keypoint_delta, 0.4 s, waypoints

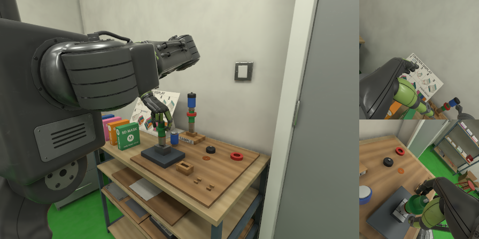R -86 248 731, 0 100 1, 85 0 -52, 57, tips 15 11 124, 24 83 126, 6 83 125, -10 40 64, -22 39 58. L -447 -7 844, 95 25 17, 17 3 -98, 96, tips 15 12 123, 21 -106 124, 4 -106 125, -13 -107 122, -28 -104 102. Base. Camera 1213, 0 29 96, 100 1 0

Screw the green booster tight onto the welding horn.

R501499500497501436502500564t500501500i500500500m500500500r500500501l500500501 L501500500500500500500500500
